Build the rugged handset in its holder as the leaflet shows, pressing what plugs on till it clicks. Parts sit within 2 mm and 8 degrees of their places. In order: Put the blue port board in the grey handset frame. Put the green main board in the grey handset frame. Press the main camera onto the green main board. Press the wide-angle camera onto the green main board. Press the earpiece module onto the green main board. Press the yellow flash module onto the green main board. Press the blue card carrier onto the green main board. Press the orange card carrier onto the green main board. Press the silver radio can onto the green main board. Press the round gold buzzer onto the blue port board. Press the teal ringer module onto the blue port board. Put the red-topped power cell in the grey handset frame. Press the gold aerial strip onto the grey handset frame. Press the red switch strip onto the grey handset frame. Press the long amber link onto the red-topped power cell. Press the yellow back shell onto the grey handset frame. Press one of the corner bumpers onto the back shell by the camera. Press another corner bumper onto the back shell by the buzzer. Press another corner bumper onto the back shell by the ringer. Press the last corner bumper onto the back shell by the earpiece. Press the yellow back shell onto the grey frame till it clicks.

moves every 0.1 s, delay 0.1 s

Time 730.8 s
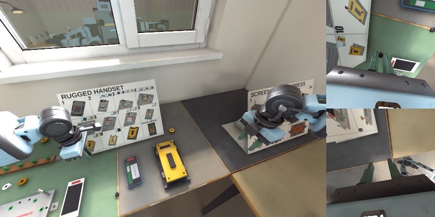C541 R584600313501600500532500405040e640538259 L426612307501600500530500405013e370554255 E497541

L559496515e537501545
L560499515500499500500
L560500514
L559500514
L559500515
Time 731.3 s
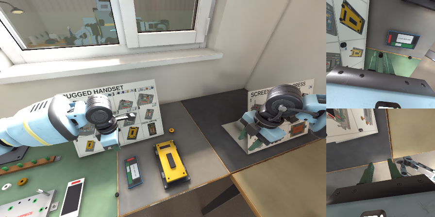C541 R584600313501600500532500405040e640538259 L457608315500600500531500405013e390555278 E497541

L559500515
L558501514e552499523
L553502513
L541508510
L527514507
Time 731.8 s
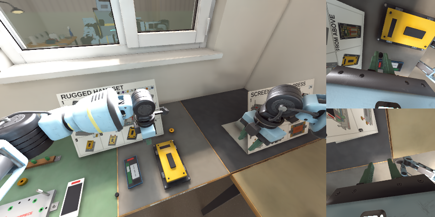C541 R584600313501600500532500405040e640538259 L488609323500600500531500405013e418556292 E497541

L513518504
L504517502
L500511500
hold
hold
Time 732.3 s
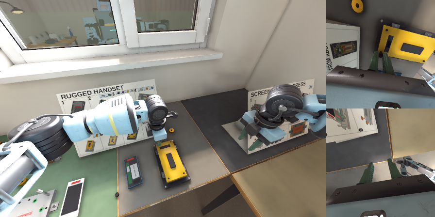C541 R584600313500600500532500405040e640538259 L496616325500600500531500405013e426560293 E497541

hold
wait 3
L500504500
L501508500
L501508500
L500505500
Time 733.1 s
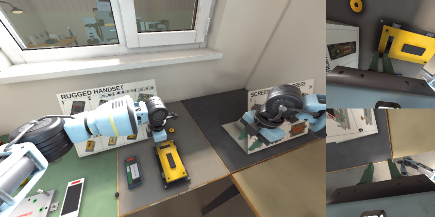C541 R584600313500600500532500405040e640538259 L496618325500600500531500405013e426561292 E497541

L500504500
L500505500
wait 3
L500503500
L500504500
L500506500
L500508500
L500509500
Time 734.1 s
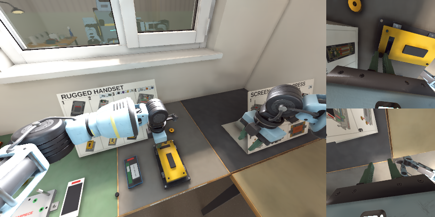C541 R584600313500600500532500405040e640538260 L496620325500600500531500405013e426563292 E497541

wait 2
L499506500
L499503500
L500502500
L500501500500499500510
L500501500500499500506
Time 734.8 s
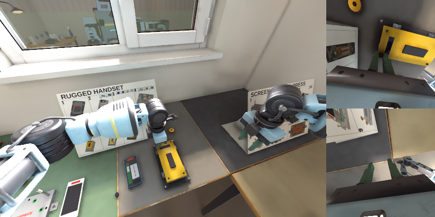C541 R584600313500600500532500405040e640538259 L496620325500600500531500405013e426563292 E497541

L500501500500500500500
hold
L500499500
L500494500
L500489500
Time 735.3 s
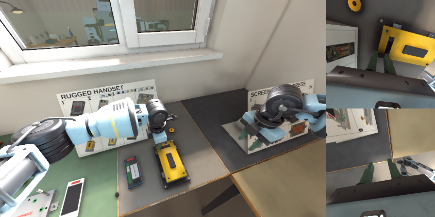C541 R584600313500600500532500405040e640538259 L496620325500600500531500405019e426563292 E497541

L500492500
hold
L500500500
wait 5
L500501500500500501481
hold
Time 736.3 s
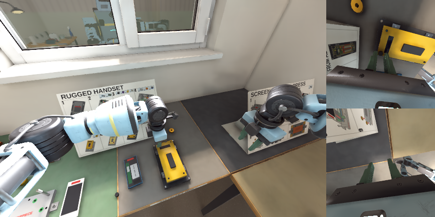C541 R584600313500600500532500405040e640538259 L496617325500600500531500405019e426561292 E497541

L500501500
L500502500499500500500
L500503500
L500503500
L500503500e500498500
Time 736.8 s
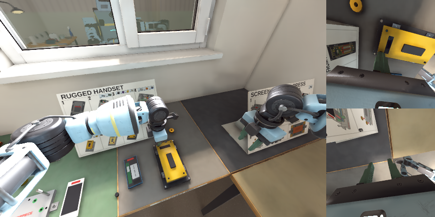C541 R584600313500600500532500405040e640538259 L496618325499600499531500405000e427562292 E497541

L500504500
L500505500
L500509500
L500513500
L500517500
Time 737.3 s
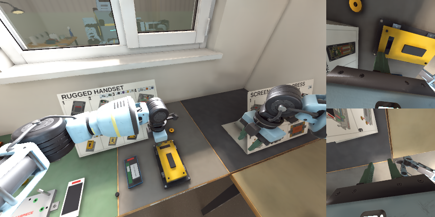C541 R584600313500600500532500405040e640538260 L496619325499600500531500405000e427562293 E497541

hold
L500516500
hold
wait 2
L500510500
L500504500
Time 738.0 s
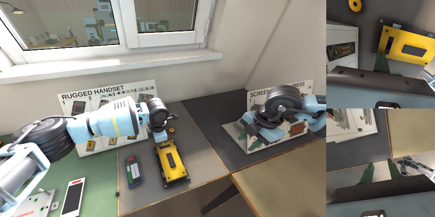C541 R584600313500600500532500405040e640538260 L496620325499600500531500405000e427562293 E497541

L500500500
L500497500500500500520
hold
L500498500
hold
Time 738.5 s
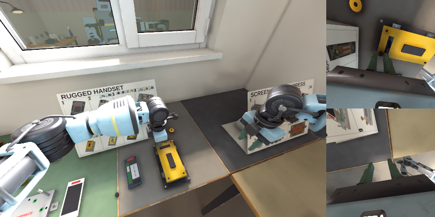C541 R584600313500600500532500405040e640538259 L496618325499600499531500405020e427561293 E497541

hold
L500502500
L500505500
L500505500
L500504500
hold
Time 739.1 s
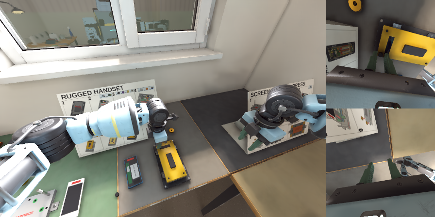C541 R584600313500600500532500405040e640538259 L496620325499600499531500405020e427562292 E497541

L500501500500500500480
hold
hold
hold
hold
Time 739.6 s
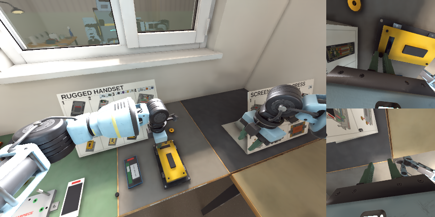C541 R584600313500600500532500405040e640538259 L496620325499600499531500405013e427562292 E497541

hold
hold
L500499500
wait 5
L500500500
L500500500500500500510
L500501500500500500506
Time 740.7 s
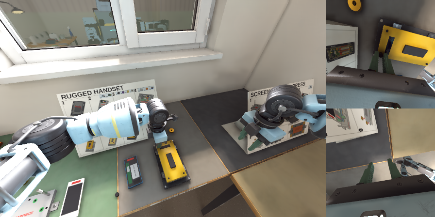C541 R584600313500600500532500405040e640538259 L496620325499600499531500405013e427562292 E497541

hold
L500501500
L500499500
L500493500
L499485500
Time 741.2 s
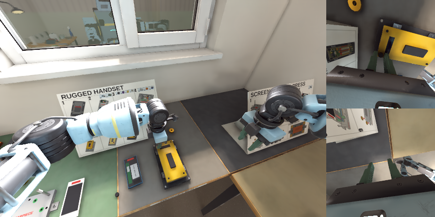C541 R584600313500600500532500405040e640538259 L496620325499600499531500405019e427562292 E497541

L494479499
L485477496500499500503e483486500
L466480492500497500500
L449487488500494500500
L439494485500489500500
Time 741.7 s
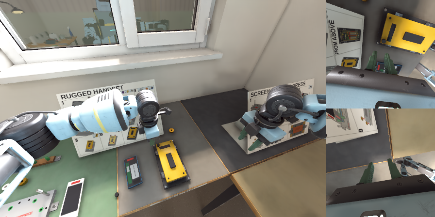C541 R584600313500600500532500405040e640538259 L485609322499600500534500406022e419557292 E497541

L437499484500484500503
L436500484500482500500e443497468
L435501484499481500500e446494464
L435500484499481500500
L435500484500482500503
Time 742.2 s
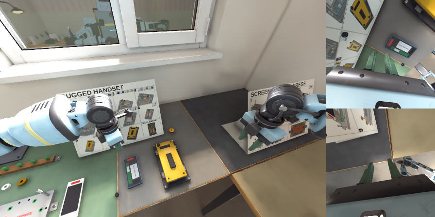C541 R584600313500600500532500405040e640537259 L451608313500600500561500421025e388555276 E497541

L435500484500482500500
L435500484500482501500
L435501484499482501500
L435500484499482500503e473486449
L436500484500482500500
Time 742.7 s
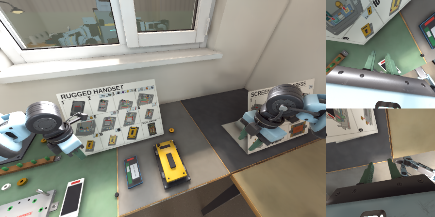C541 R584600313500600500532500405040e640538259 L416608304500600500584500446031e367552249 E497541

L435500485500482500500
L435501484500482500500
L435500484500482501500
L435500484500481501500
L436500484500481500504
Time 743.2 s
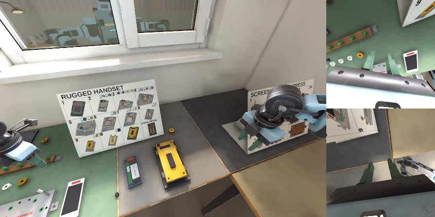C541 R584600313500600500532500405040e640538259 L381609295500600500597500478031e358546224 E497541

L435500484500482500500
L435500484500482501503
L435500484500482501500
L436500484500482500500
L436502484500483500500
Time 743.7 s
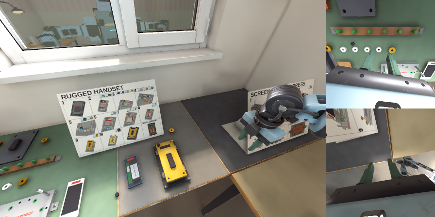C541 R584600313500600500532500405040e640538259 L346609286500600500599500512036e357541212 E497541

L440506485500484501503
L455517489500490501500
L472526493
L488528497
L497523499
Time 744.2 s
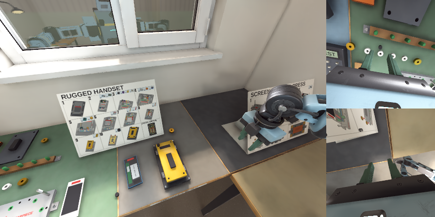C541 R584600313500600500532500405040e640538259 L322616280501600500595499531039e357543214 E497541

L500513500
hold
hold
hold
hold
L501508501500500500486
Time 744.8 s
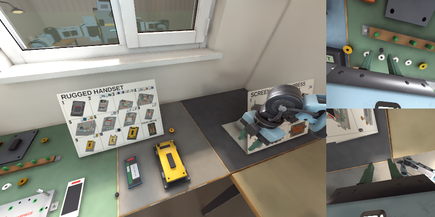C541 R584600313500600500532500405040e640538259 L322621280500600500595500530039e357544215 E497541

L502516502
L502519502
L500515501
L500509500
L500503500500500500475
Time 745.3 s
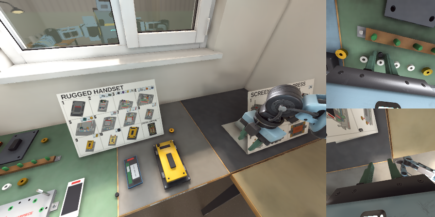C541 R584600313500600500532500405040e640538259 L322629281500600500595500530025e358546218 E497541

hold
hold
hold
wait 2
L499492500
L499484500
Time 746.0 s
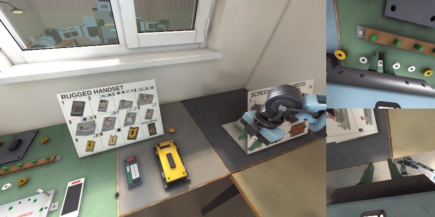C541 R584600313500600500532500405040e640538259 L322629281500600500595500530013e358547218 E497541

L501475500
L505470501
L519465506500502500500
L536466510499504500500
L551476513499508500500
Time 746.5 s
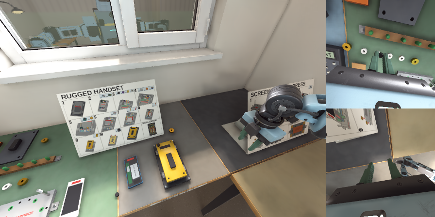C541 R584600313500600500532500405040e640538259 L328613282500600500596500528013e357543214 E497541

L560489516500513499500
L564498517500516499500
L565501517500516499500
L566501517500516499500
L565500517500516499500
